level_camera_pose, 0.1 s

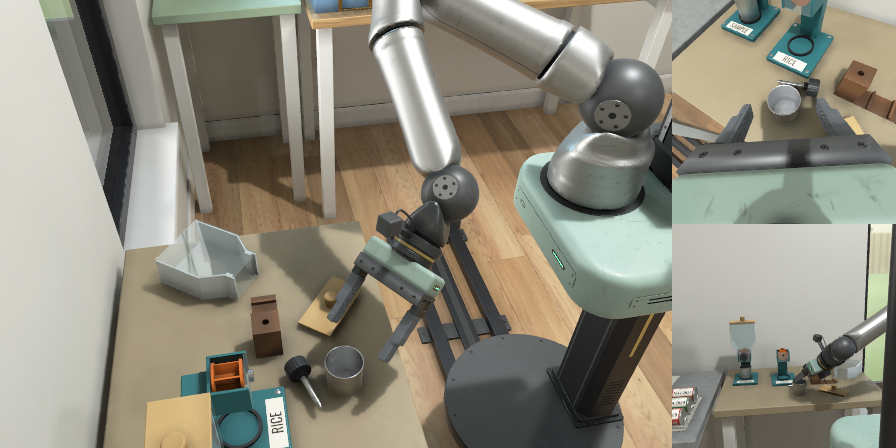R 26 668 521, -54 64 -54, -71 0 71, 84. Camera 752, -1 67 74, 100 1 0
R506667380446564446429500571084

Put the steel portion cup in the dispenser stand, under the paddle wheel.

R505670379446564446429500571076
